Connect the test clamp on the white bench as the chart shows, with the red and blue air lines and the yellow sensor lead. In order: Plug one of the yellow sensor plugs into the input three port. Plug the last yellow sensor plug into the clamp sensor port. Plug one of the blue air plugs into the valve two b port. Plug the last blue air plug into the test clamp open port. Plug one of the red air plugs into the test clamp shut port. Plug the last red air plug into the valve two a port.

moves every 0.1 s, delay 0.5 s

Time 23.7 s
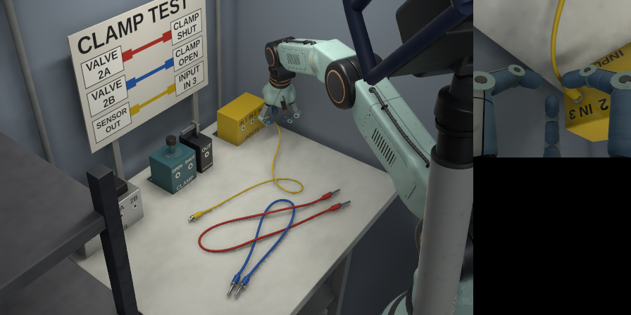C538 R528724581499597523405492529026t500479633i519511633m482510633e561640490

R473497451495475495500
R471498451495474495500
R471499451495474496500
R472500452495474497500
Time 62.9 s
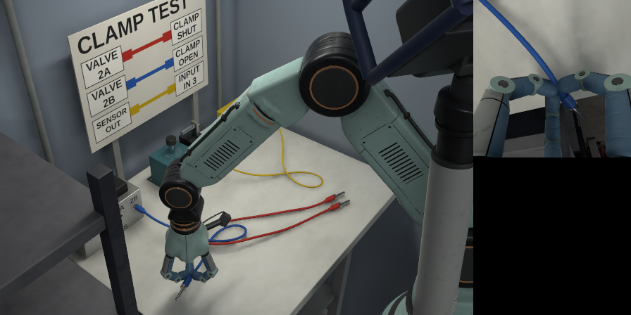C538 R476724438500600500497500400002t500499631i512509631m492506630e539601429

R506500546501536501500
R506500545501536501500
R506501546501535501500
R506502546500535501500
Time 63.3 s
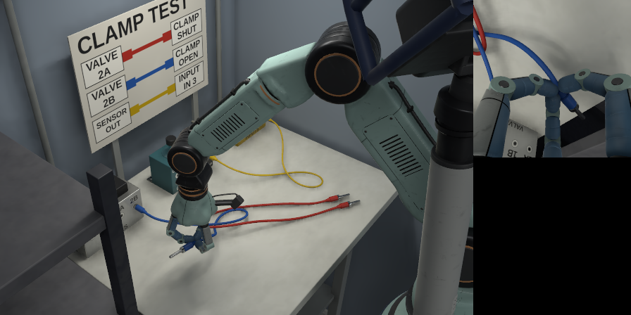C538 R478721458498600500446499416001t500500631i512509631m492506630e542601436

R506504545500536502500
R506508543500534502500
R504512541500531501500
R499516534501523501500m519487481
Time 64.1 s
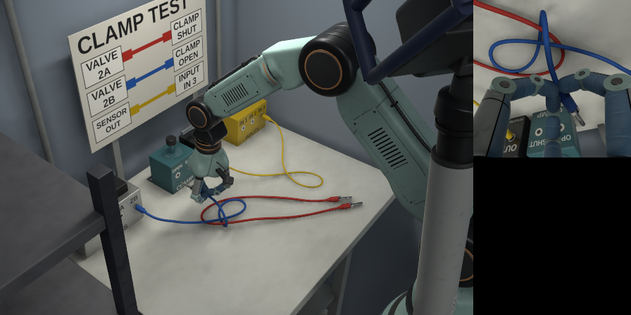C538 R482724498496600502400496508001t500500631i512509631m492506630e542611455

R499501501500499500500t500512491i483488487m514490488
Rm513491488
hold
Ri482488486m514491487
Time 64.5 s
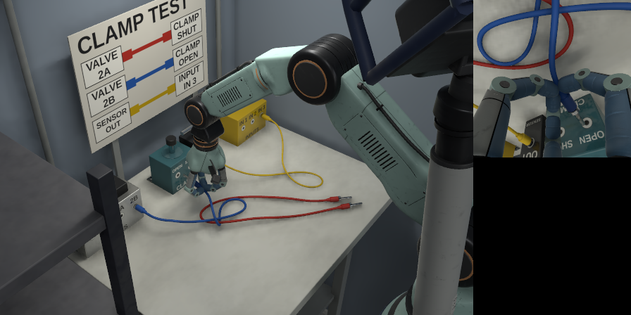C538 R479730506495600503402495521001t500500631i512509631m492506630e538618459

R499500501499499498500
R498499502497498496500
R497499502496498494500
R498499502495498493500
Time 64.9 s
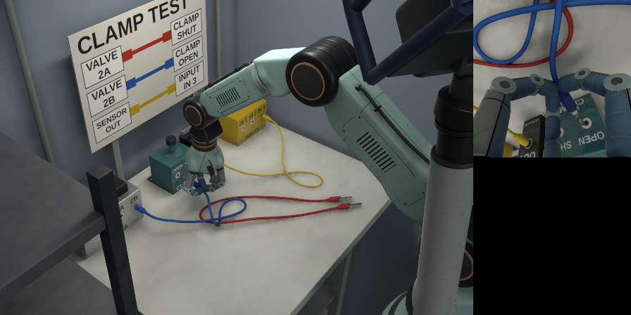C538 R479730506495600503402495520001t500500631i513509632m492506631e538619459

R497499503496498495500
R497500504
R497501504501500500500
R496502505502502502500
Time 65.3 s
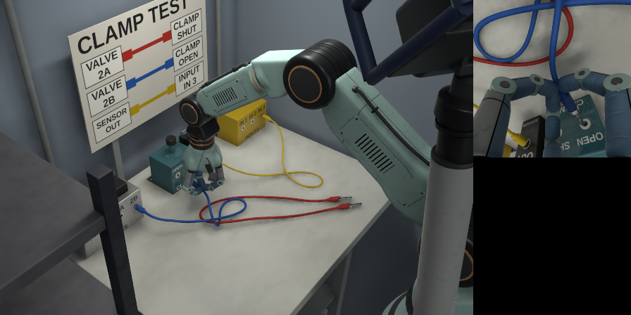C538 R478729506501600499402501518001t500500631i513509632m492506631e536622461

R494502505504504505500
R493501506506507508500
R492499506507508509500
R491499506507508509500t500514488i480487483m516489485
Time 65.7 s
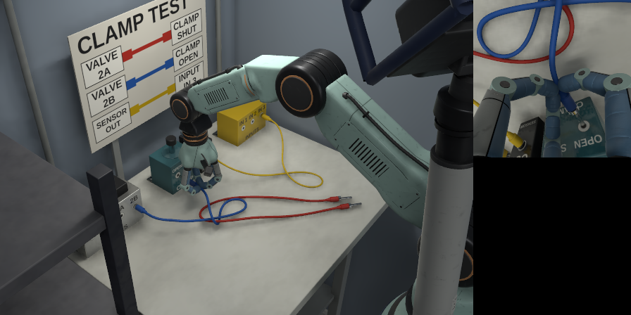C538 R477729508506600496402506516001t500500631i513509632m492506631e534626462

R490500507506507509500t500516486i478486480m518488482
R490500508505506508500t500518484i476485477m520487479
R489500509504504505500
R487500511i476486478
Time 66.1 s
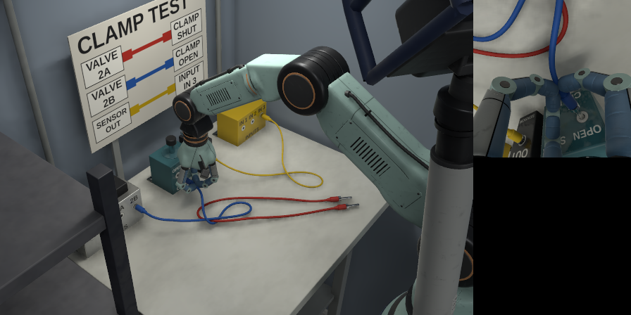C538 R474730510496600504403495526001t500500632i513508632m492506631e536624461

R488500510
R491500508
R491500508500500501500
hold
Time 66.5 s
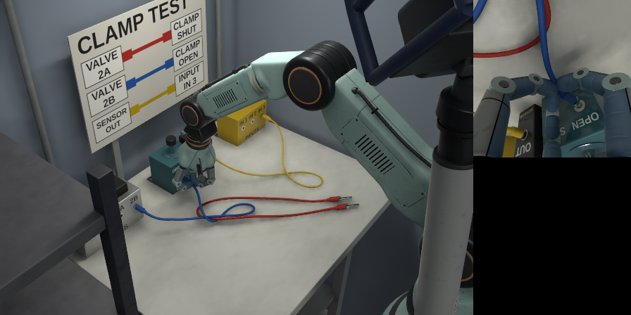C538 R471730512486598511407483533000t500499631i512507632m492505631e537621460

R494500506
R497500503
R500500500
R502500498
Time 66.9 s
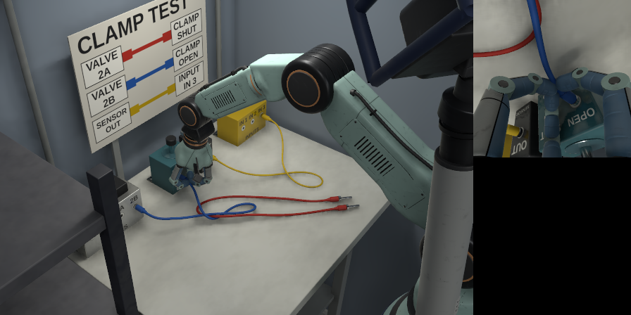C538 R469730513485598512408482534000t500498632i512506632m492504631e536623461

R502500498
Ri476486477m520488478
Rt500516487i480488482m516490483
Rt500514489i482489485m514491486
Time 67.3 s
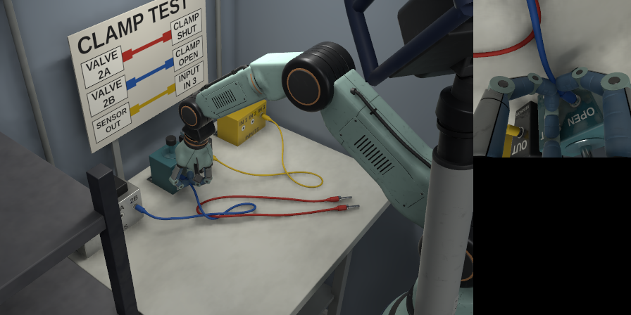C538 R469730513484598512408481534000t500498632i512507632m492504631e537621460

hold
Rt500510491i484490487m512492488
R500500500t500497497i493495494m503497495
Rt500484501i503500499m493503500
Rt500482502i505503500m490505502
Rt500480503i506504501
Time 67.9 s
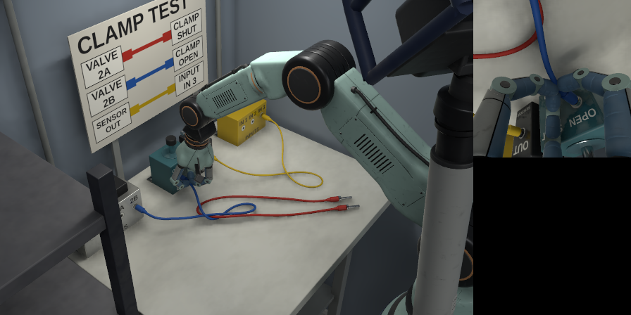C538 R470730513485598512408482534001t500500632i512508633m492506631e537621460

R502499499t500490500i505503501m492505502
R502498499t500497499i502501500m494504501
R503497498t500502499m498501500
R503493497m501500500
R504488497i499500500m502499500
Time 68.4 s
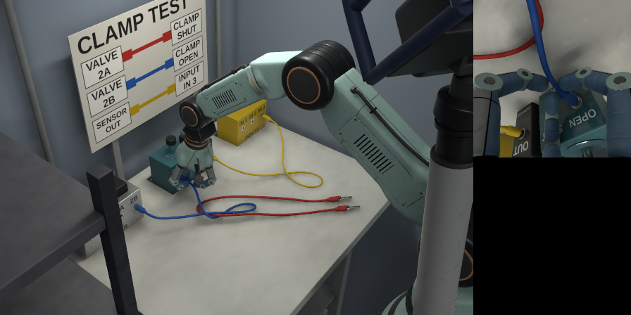C538 R470730513485598512408482534022t500481634i517510632m485509632e537621460

R507487497500501500500
R513489497499504500500
R522491496498508499500
R532491494497511499500
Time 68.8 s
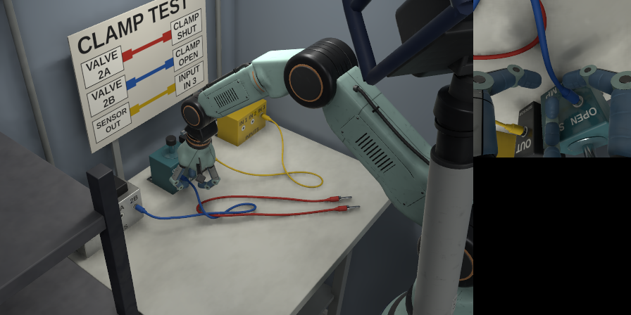C538 R471728512485598512408482534028t500479633i519511632m480511633e538619459

R540493492496514499500
R546495491496517499500
R549497490495518499500
R550498490495518499500
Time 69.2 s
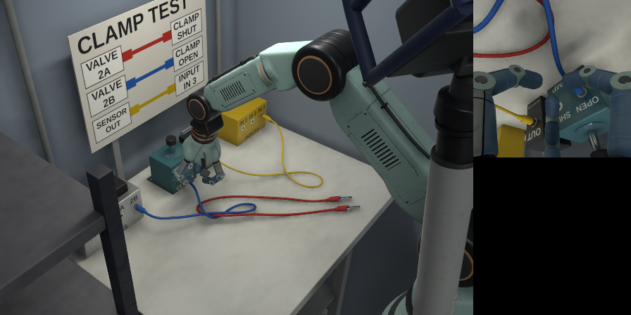C538 R477723510486598512410482540026t500479633i518511632m482511633e542613457

R550499490496518498500
R550499490496518497500
R550500491496518497500
R550502491496519498500
